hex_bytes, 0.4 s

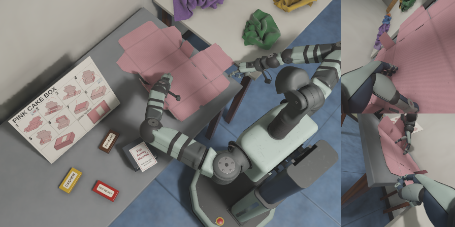R 377 1587 852, -18 98 2, -98 -18 12, 0, tips 28 66 79, 24 91 102, 4 34 54, -8 32 49. L 18 1573 779, 1 100 4, -25 4 -97, 81, tips 13 12 102, 17 -89 104, 3 -90 105, -10 -90 102. Base. Camera 1585, 2 93 38, 100 -2 0

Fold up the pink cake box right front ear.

83E84980E800800800FFF800800800800800800800800800800800800800800800800800800145800800800800800800800800800800800800800800800
